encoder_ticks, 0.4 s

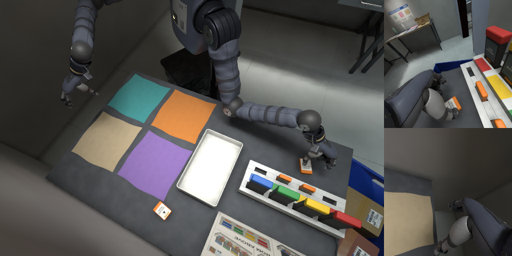R joints 85 13 -91 83 -130 76 -104, 623 21 200, 0 0 -100, 100 0 0, 96, tips 15 -12 123, 21 106 124, 4 106 125, -13 107 122, -28 104 102. L joints 0 18 112 105 -7 -82 26, -76 715 93, 21 20 -96, 71 -70 1, 40, tips 15 -9 124, 15 -84 125, 6 -43 74, -10 -41 66, -22 -39 60. Torso joints 742. Base. Camera 425 732 891, -18 -45 -88, -88 48 -6
3015,2194,1008,2991,566,2909,863,96,15,-12,123,21,106,124,4,106,125,-13,107,122,-28,104,102,2046,2248,3323,3243,1968,1118,2349,40,15,-9,124,15,-84,125,6,-43,74,-10,-41,66,-22,-39,60,742,0,0,2048

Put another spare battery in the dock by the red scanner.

3015,2194,1008,2991,566,2909,863,96,15,-12,123,21,106,124,4,106,125,-13,107,122,-28,104,102,2041,2274,3235,3169,1783,1068,2410,40,15,-9,124,15,-85,125,6,-43,74,-10,-41,66,-21,-39,60,742,0,0,2048
